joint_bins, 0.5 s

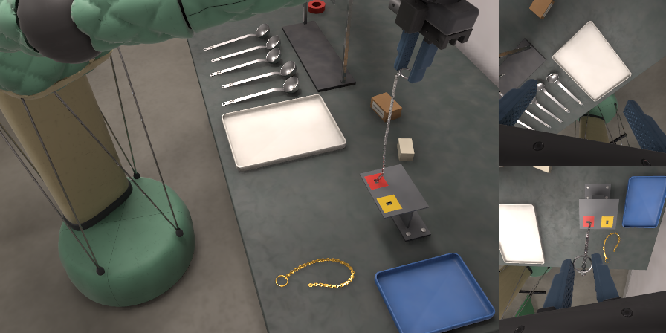R joints 101 -4 -88 42 99 -105 -20, 952 163 373, -12 -4 -99, 92 -39 -9, 23. L joints 111 59 -94 115 -75 98 -123, 677 298 377, 0 0 -100, 0 -100 0, 110. Torso joints 705. Camera 1171 -408 790, -49 48 -73, 75 65 -7

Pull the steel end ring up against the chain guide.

126 131 129 136 127 130 133 46 128 128 128 128 128 128 128 255 128
